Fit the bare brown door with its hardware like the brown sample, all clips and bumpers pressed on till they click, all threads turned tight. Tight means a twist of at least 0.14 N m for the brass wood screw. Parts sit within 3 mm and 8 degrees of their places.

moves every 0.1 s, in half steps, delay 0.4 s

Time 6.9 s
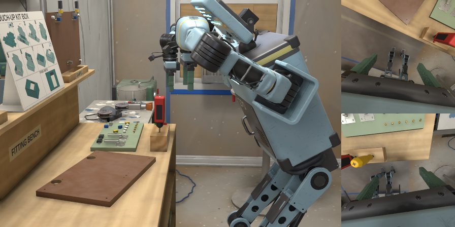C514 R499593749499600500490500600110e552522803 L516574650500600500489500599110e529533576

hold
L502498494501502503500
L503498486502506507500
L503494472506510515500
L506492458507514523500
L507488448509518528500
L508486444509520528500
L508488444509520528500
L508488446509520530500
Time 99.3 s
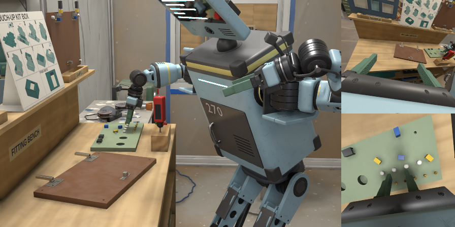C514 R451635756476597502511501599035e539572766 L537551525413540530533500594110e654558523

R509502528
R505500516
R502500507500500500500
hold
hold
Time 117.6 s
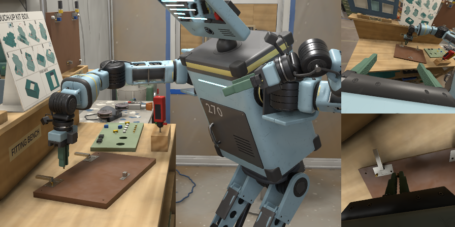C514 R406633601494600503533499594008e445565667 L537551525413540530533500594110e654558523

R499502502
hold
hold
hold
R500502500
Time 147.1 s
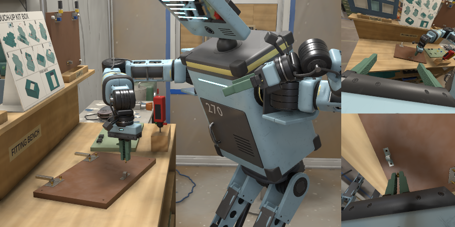C514 R459633614500600500407500537008e443565688 L537551525413540530533500594110e654558523

R500504500
hold
hold
hold
R500502500499500502500
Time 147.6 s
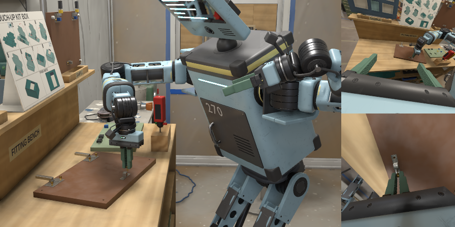C514 R461638610500600500406500534008e443568683 L537551525413540530533500594110e654558523

R500508500501500504500
R500510500503500505500
R501510498
R501512498499500502500
R502512501
R500510500
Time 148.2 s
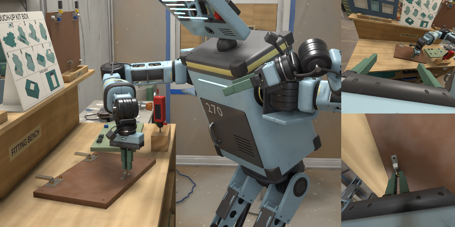C514 R461639610498600501406498534008e443568682 L537551525413540530533500594110e654558523

R500508500
hold
R500500500
hold
hold
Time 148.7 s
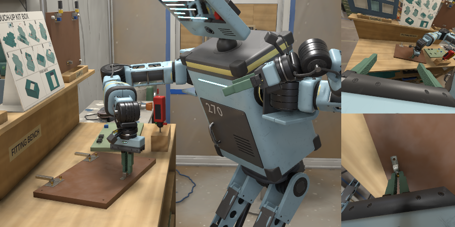C514 R461642609497600501406497534008e443569681 L537551525413540530533500594110e654558523

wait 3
R500500500500500500510
R500500500500500500508
hold
hold
R500498500
R500490500
R500480500500500500504
R500472500
R499466504500500500504
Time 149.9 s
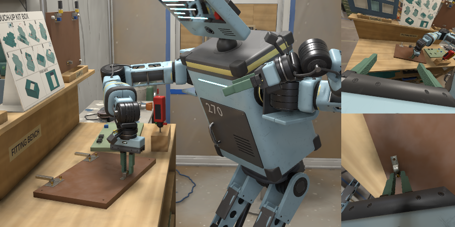C514 R461642609497600501406497534016e443570681 L537551525413540530533500594110e654558523

R496464520500502500500
R489470539500508500500
R480484565500514500500
R473496588501518498505
R471500600501520498500e518492605
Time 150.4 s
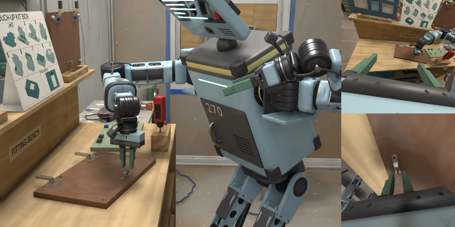C514 R461636610497600501406497534021e443567682 L537551525413540530533500594110e654558523

R470500602500520500500e526488606
R471500600500520500500
R471500600501520498504
R471500600501520498500
R471500600500520500503
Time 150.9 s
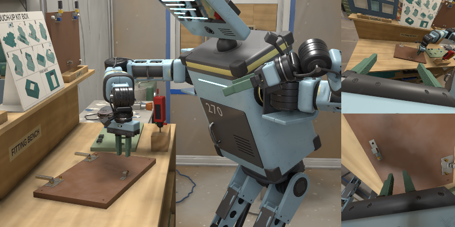C514 R455632629498600501411498546026e445564703 L536551525413540530533500594110e654558523

R471502600500520500500
R473502601500520500500
R479500601500520500500
R487502603501520498500
R497504602501520498500
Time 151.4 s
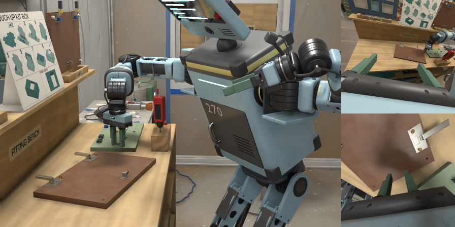C514 R447632657498600501422498562033e457564732 L537551525413540530533500594110e654558523

R505504603502520501503
R514506602502520501500
R523508601500520500500e595504549
R528508600500520500500e603508545
R528506600500520500500
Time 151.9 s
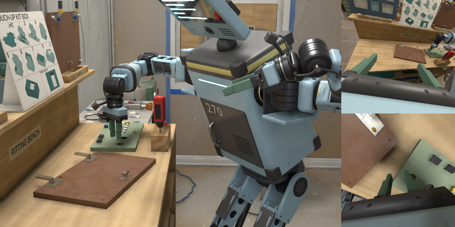C514 R443632685500600500435500576033e478565752 L537551525413540530533500594110e654558523

R528506600500520500500
R528510598501520498500
R526508591500518500500e582498513
R523506582500516500500e568506506
R517504563500512500500
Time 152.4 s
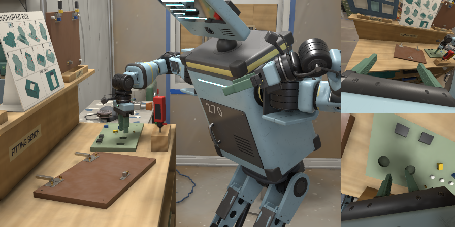C514 R449634713499600500451499587036e505565765 L537551525413540530533500594110e654558523

R511504542500508500500
R507500523500506500500
R504500514
R500500506
R499502502
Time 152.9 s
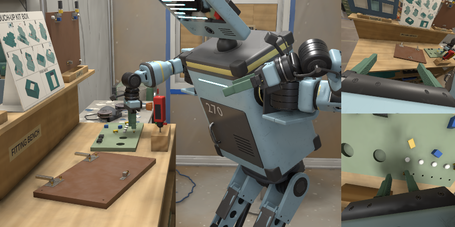C514 R456636736500600500465500594036e525565768 L537551525413540530533500594110e654558523

hold
R500500500
hold
hold
R500502500500500500487
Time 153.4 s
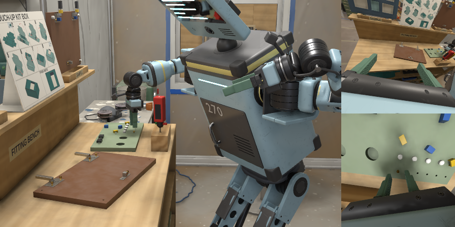C514 R457636740500600500467500595036e527564768 L537551525413540530533500594110e654558523

R500512500
R500522500500500500493
R500526500
R500526500
R500518500
R500510500
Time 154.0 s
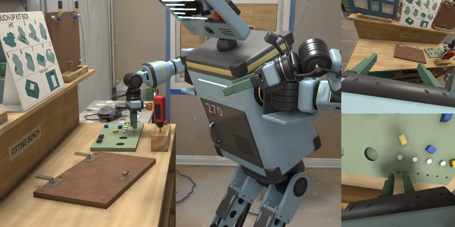C514 R457638740500600500467500595019e527564768 L537551525413540530533500594110e654558523

hold
hold
R501500498500500500481
hold
R500500500
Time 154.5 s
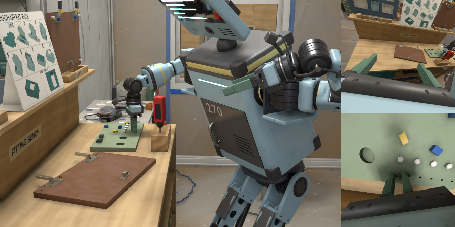C514 R457643740500600500467500595019e525564768 L537551525413540530533500594110e654558523

hold
hold
hold
R500482500e506504500
R499464496e506500500
R491450472500496500500e492500499
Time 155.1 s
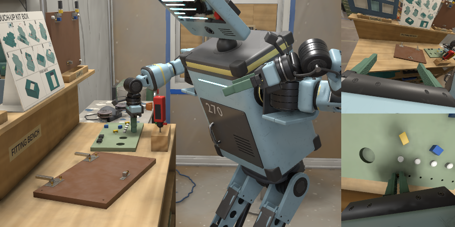C514 R457643740500600500467500595008e525564768 L537551525413540530533500594110e654558523

R482448446500490500500
R473466417501484498500
R468488401500482500500
R464500393500480500500
R464500393500480500500
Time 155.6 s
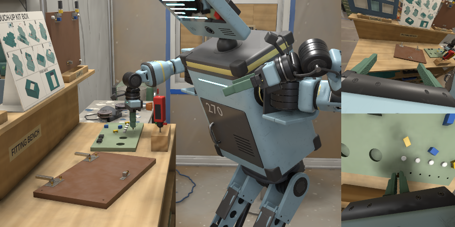C514 R456635736499600500465500594008e525565768 L537552525413540530533500594110e654558523

R466500394500480500500
R468500394498480499500
R473500392498480499500
R480500390499480502500
R491500389499480502500e407498437
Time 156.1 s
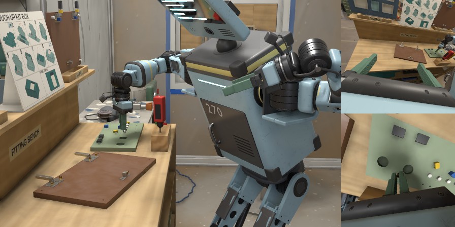C514 R447632708500600500449500586008e502564764 L537551525413540530533500594110e654559523

R501500391500480500500
R512500390500480500500
R522502391498480499500
R524500392498480499500e432498412
R524500392500480500500e436496407
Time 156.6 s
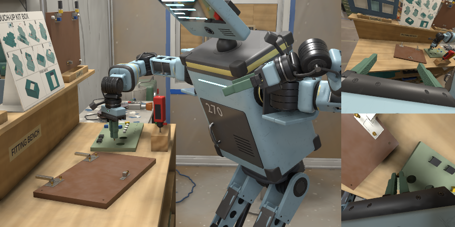C514 R441632678500600500434500575008e474565749 L537551525413540530533500594110e654558523

R524498390500480500500e443498401
R526500391498480499500e452500397
R526500391498480499500e460502394
R526500393500480500500e468502388
R526500393500480500500e477502387
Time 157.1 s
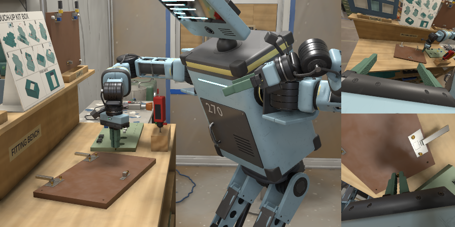C514 R447632648500600500421500561008e454564726 L537551525413540530533500594110e654558523

R524500392498480499500e486502390
R524504396498480499500
R523506406497482501500
R515518436499488502500
R507528466500494500500
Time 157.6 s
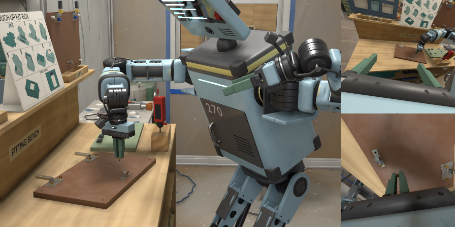C514 R453632618500600501411500545008e443564696 L537551525413540530533500594110e654558523

R502524488
R501516498
hold
hold
R500500500
